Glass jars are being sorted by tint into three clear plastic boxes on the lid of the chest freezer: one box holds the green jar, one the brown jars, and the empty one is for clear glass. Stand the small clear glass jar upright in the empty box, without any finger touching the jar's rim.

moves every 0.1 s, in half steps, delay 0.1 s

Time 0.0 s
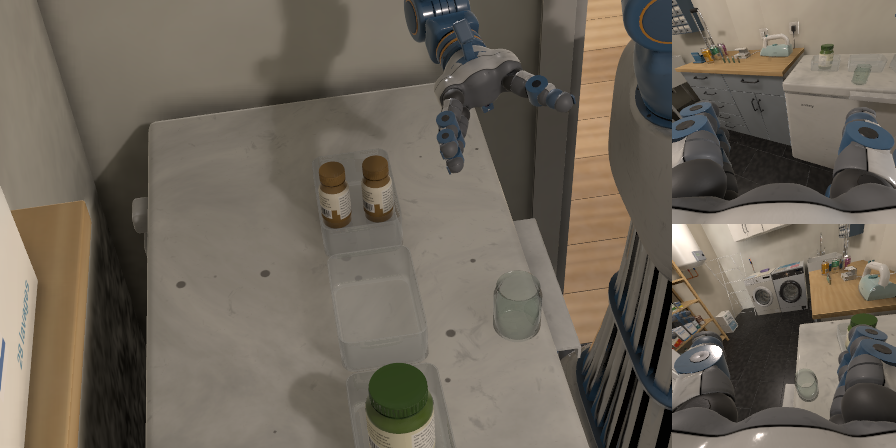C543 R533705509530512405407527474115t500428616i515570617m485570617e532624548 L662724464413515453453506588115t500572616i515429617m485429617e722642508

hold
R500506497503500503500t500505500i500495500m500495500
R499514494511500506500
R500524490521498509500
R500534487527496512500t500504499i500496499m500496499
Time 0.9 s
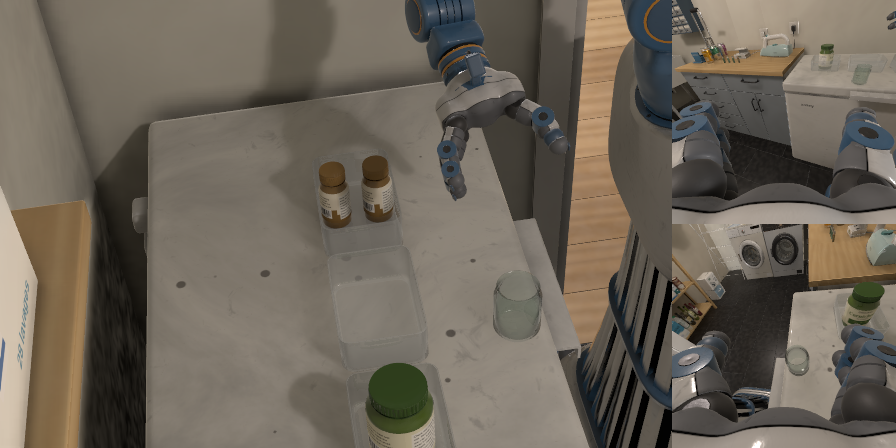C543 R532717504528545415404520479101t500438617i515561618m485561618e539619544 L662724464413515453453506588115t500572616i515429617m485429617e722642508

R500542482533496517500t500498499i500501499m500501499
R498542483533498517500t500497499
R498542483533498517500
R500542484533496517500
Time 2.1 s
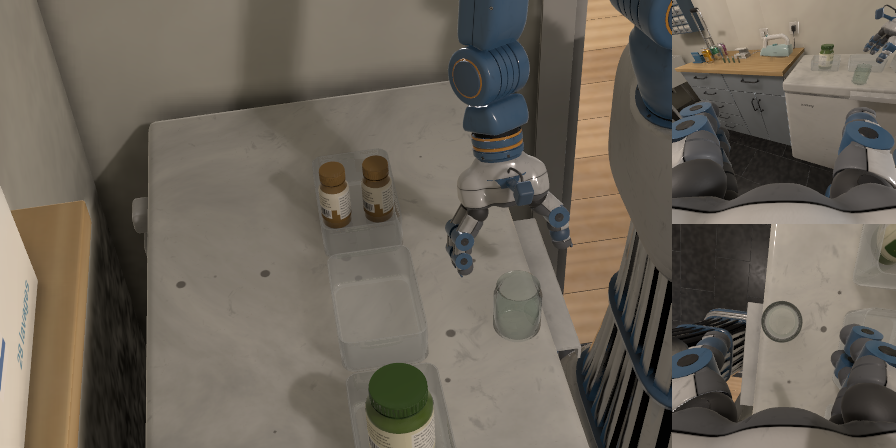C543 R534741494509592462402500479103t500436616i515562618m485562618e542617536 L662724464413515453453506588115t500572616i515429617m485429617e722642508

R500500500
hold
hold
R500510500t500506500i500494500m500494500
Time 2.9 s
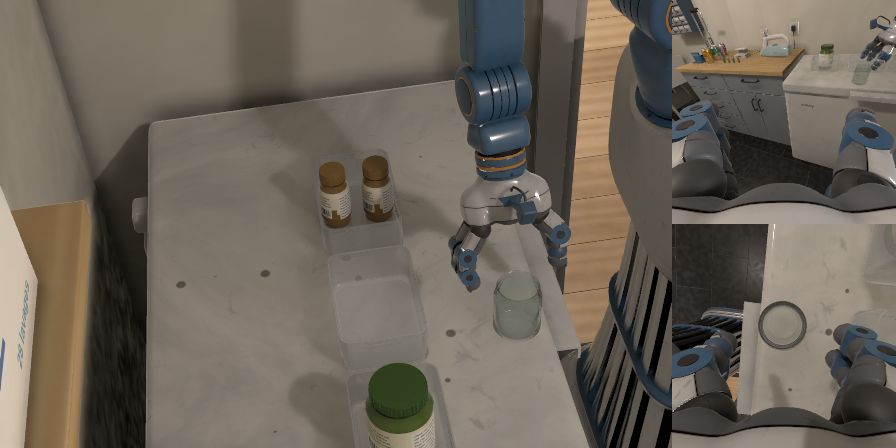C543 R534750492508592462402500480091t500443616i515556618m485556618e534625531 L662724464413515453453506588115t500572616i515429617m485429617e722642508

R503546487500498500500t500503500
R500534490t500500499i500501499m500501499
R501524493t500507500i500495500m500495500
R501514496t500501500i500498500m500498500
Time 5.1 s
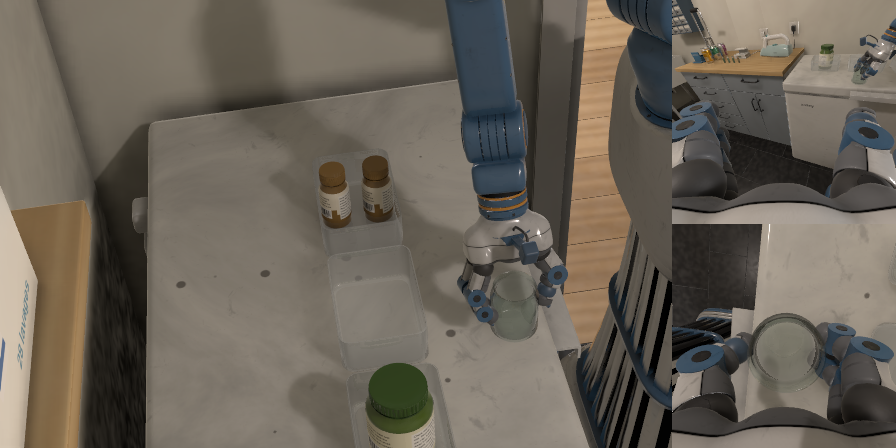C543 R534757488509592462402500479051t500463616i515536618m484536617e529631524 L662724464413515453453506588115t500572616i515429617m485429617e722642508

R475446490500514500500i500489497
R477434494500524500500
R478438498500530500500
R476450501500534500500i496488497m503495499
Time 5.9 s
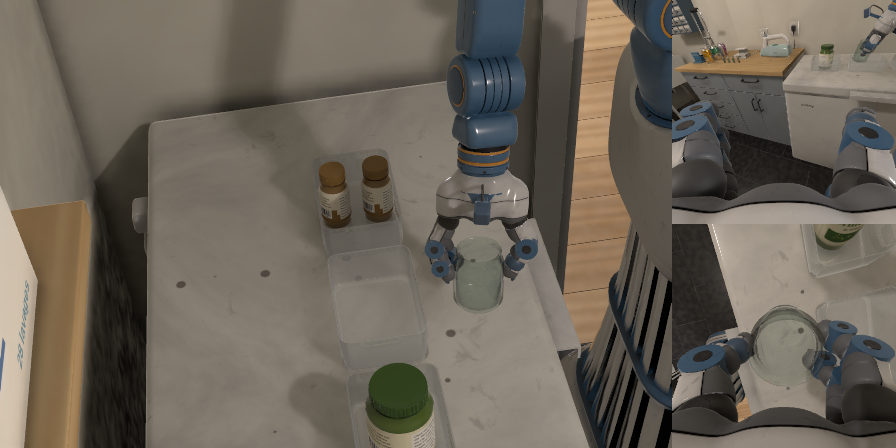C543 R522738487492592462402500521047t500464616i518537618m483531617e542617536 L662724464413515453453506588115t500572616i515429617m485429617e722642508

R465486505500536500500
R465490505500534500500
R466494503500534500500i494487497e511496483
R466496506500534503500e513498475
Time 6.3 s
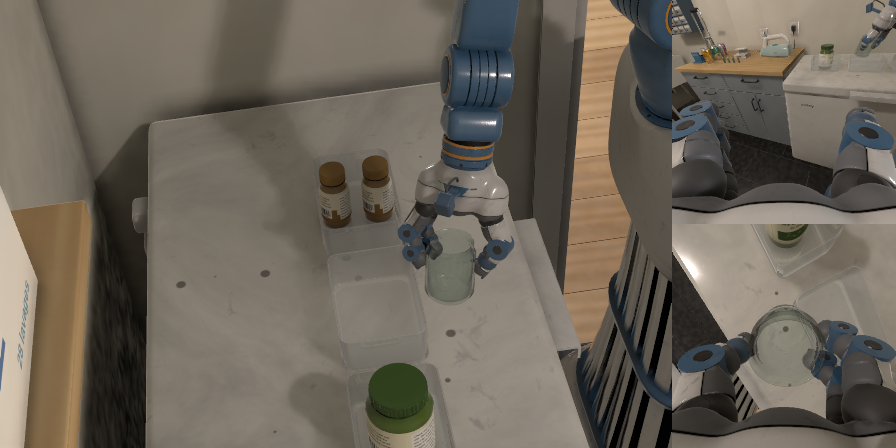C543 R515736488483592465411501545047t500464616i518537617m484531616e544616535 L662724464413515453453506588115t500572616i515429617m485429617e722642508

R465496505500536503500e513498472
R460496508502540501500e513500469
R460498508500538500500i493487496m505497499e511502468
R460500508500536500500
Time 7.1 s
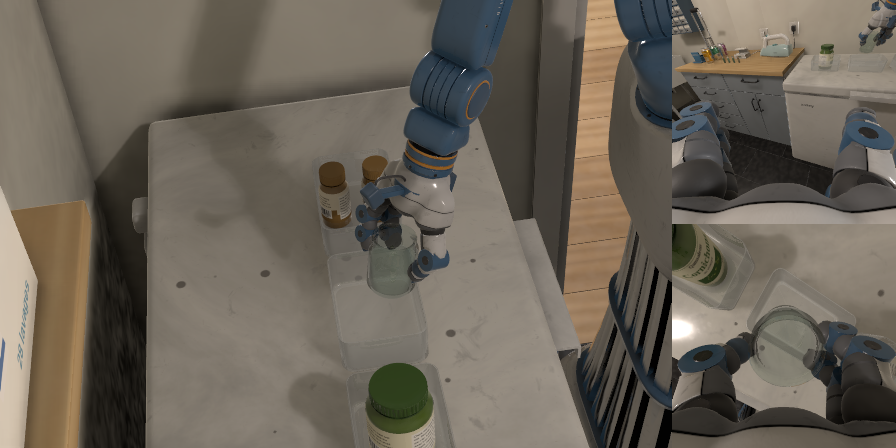C543 R498736490467592479447500585047t500464616i517537617m484531616e547618521 L662724464413515453453506588115t500572616i515429617m485429617e722642508

R461510506500522500500i492487496m506497499
R471514507500512500500
R483508504500504500500
hold
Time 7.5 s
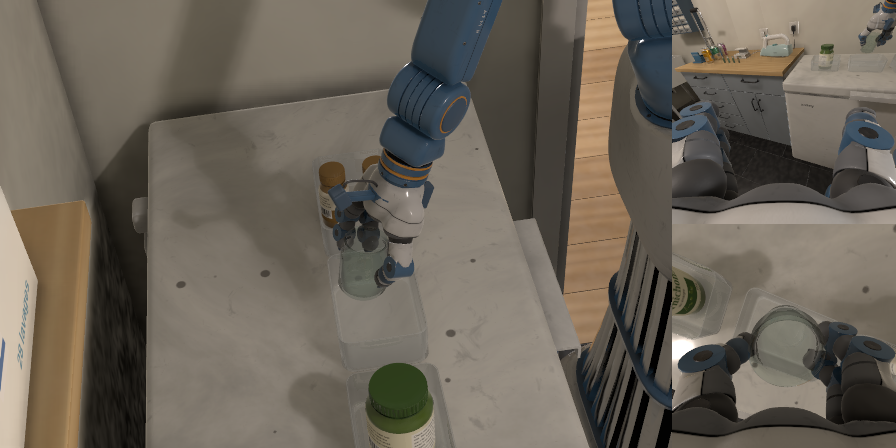C543 R491738491465592483456500590047t500464616i516537618m484531616e544621518 L662724464413515453453506588115t500572616i515429617m485429617e722642508

hold
hold
R502518504503500497500i492487496m507497499
R503538505505500491500
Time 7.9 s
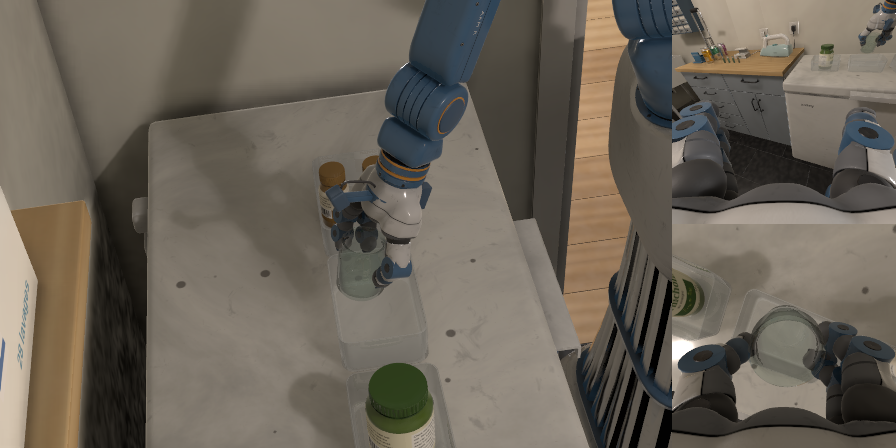C543 R491740492466593484456500590047t500464616i516537618m484531616e543622518 L662724464413515453453506588115t500572616i515429617m485429617e722642508

R505558504508498484500
R505566504509496479500
R502560504506498487500e450542500
R500544503i491486496m508498499
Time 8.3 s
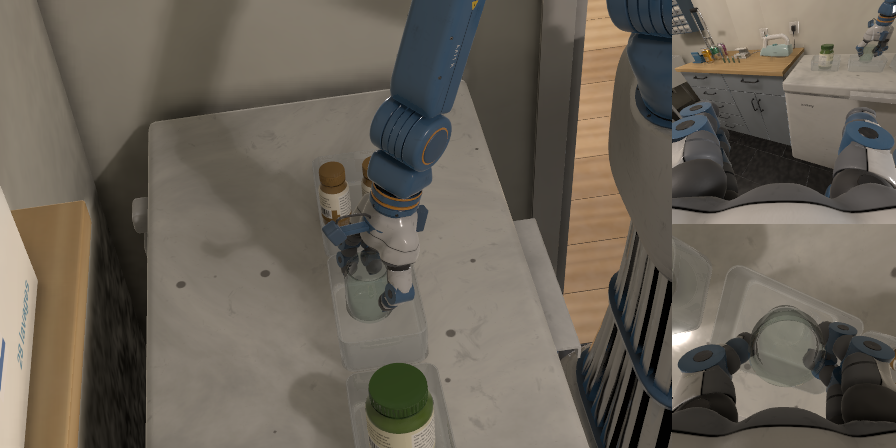C543 R492753492477597489455500589047t500464616i516537618m484531616e533631517 L662724464413515453453506588115t500572616i515429617m485429617e722642508

R503528500
R501518498500500500500
R500508500
hold
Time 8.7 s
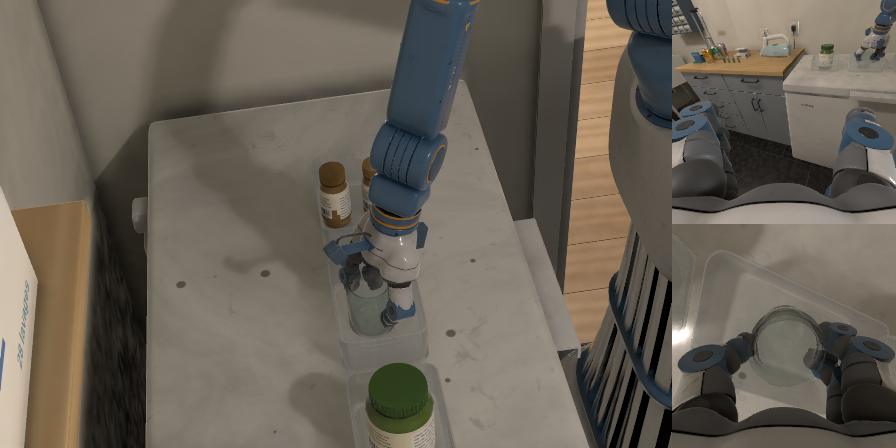C543 R492757492477597489455500589047t500464615i516537618m485531616e531634514 L662724464413515453453506588115t500572616i515429617m485429617e722642508

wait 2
Rt500505499i497493499m502498500
Rt500499500i500499500m500499500
Ri500501500m500501500
Rt500499500i499502500m501502500
Rt500498500i499502500m501503500
R499502502t500497500i499503500m501504500
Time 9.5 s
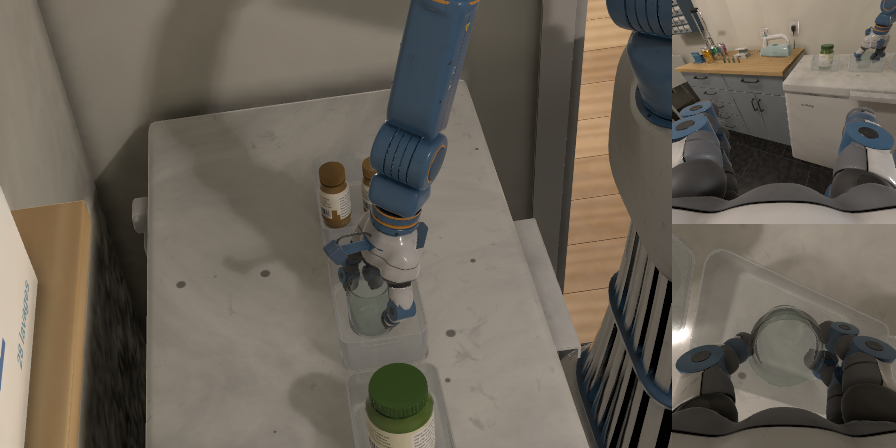C543 R492758492477597489455500589051t500462616i517540618m484533616e531634514 L662724464413515453453506588115t500572616i515429617m485429617e722642508

Rt500491500i499508500m501512501
R500500500t500489500i499509500m500513501
Rt500491500i499506499
Rm500507500
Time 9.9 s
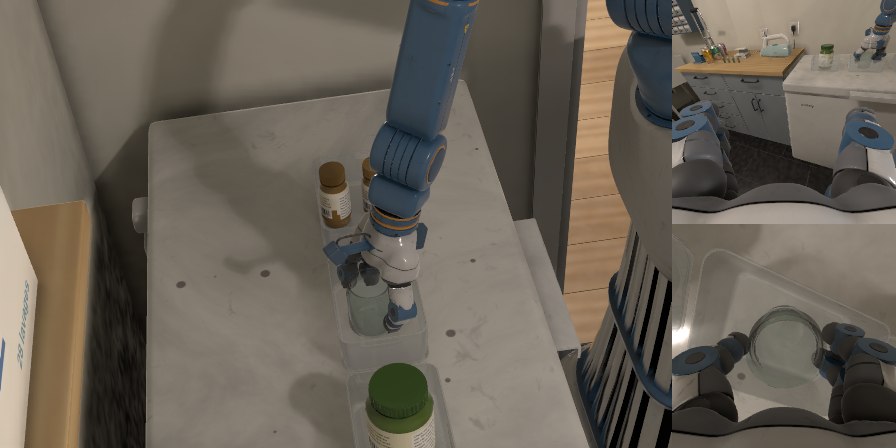C543 R492758492477597489455500589069t500453616i515546618m485544618e531634514 L662724464413515453453506588115t500572616i515429617m485429617e722642508

Rt500498500i500501500
hold
R500490500
R500472500
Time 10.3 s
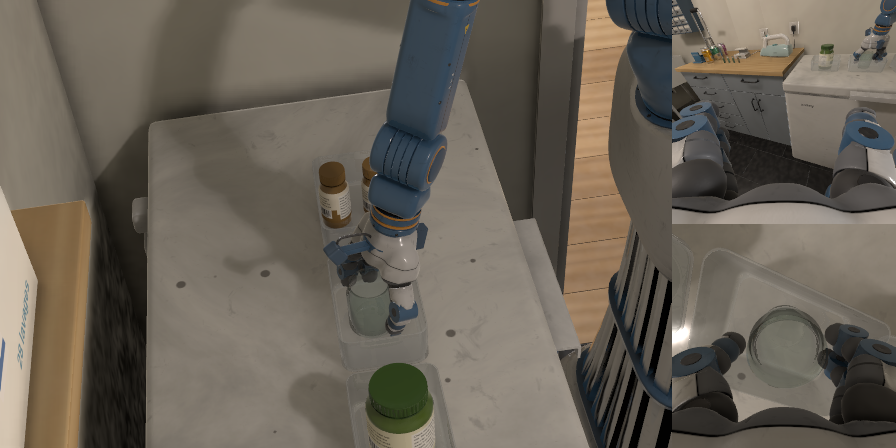C543 R492757492477597489455500589073t500451616i515548618m485547617e531634515 L662724464413515453453506588115t500572616i515429617m485429617e722642508

R503448503e513464544
R507426504e521452562
R512414507e534446565
R518408510e547446560
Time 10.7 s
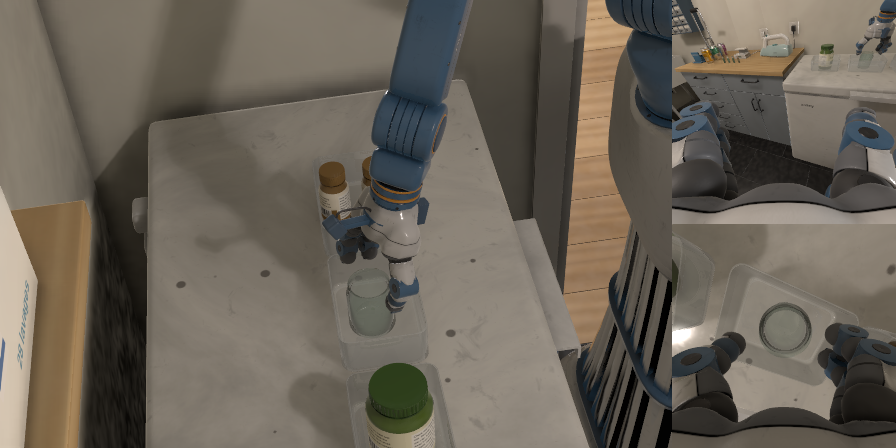C543 R493742493477597489455500589074t500451616i515548618m485547617e536624526 L662724464413515453453506588115t500572616i515429617m485429617e722642508

R521410509
R521418509
R518434510
R512454507
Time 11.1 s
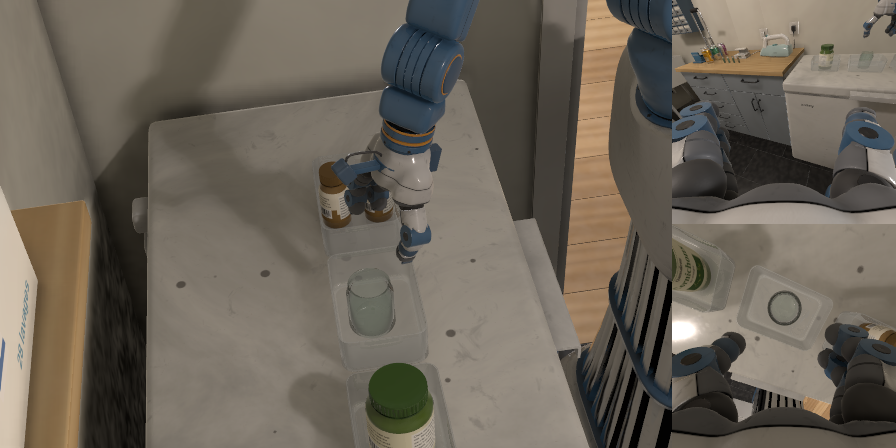C543 R498725495477597489455499589074t500451616i515548618m485547617e548614536 L662724464413515453453506588115t500572616i515429617m485429617e722642508

R506472502
hold
hold
hold
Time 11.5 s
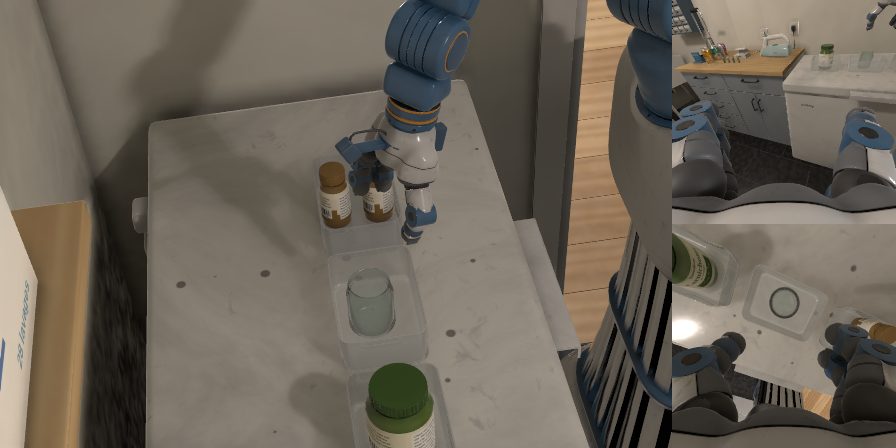C543 R498721496477597489455499589074t500451616i515548618m485547617e550613538 L662724464413515453453506588115t500572616i515429617m485429617e722642508

hold
hold
hold
hold
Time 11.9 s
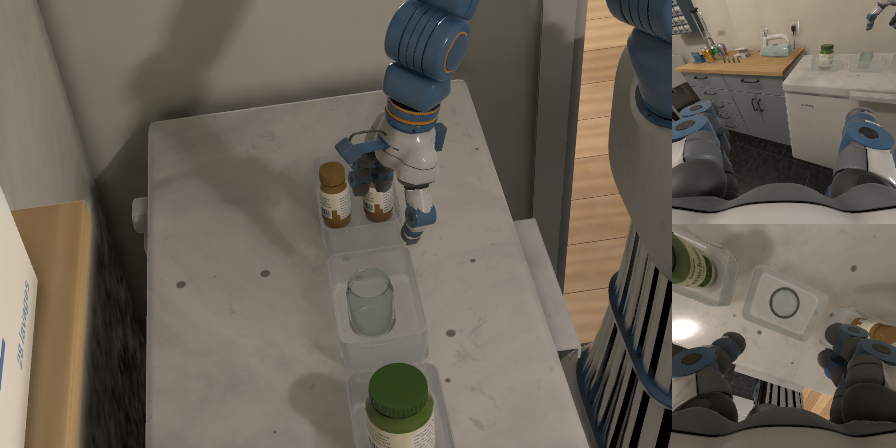C543 R498721496477597489455499589074t500451616i515548618m485547617e550613538 L662724464413515453453506588115t500572616i515429617m485429617e722642508

hold
hold
hold
hold
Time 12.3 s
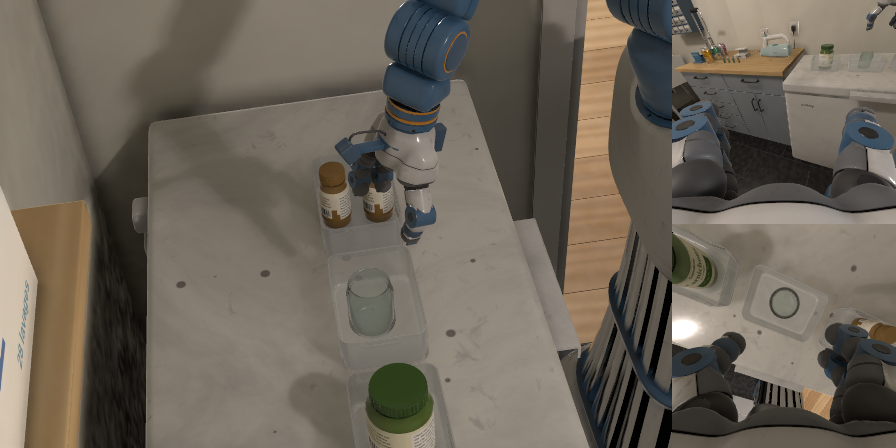C543 R498721496477597489455500589074t500451616i515548618m485547617e550613538 L662724464413515453453506588115t500572616i515429617m485429617e722642508

done
